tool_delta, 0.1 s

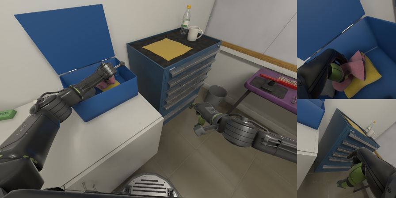R 216 457 290, -7 96 28, -12 -28 95, 54, tips 15 -1 125, 15 94 125, 7 43 74, -10 41 66, -21 39 60. L -297 497 614, -15 97 21, 67 26 -69, 9, tips 10 -37 123, 22 -59 124, 4 -62 125, -13 -58 122, -27 -57 109. Base. Head 3 49. Camera 582, 0 75 66, 100 0 0

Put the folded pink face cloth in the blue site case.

R500500500500500500501i500499500r500500500l501500500 L500503501499500500491t506487496i499506498m500505498r500501500l500500500 B500500500 E500500
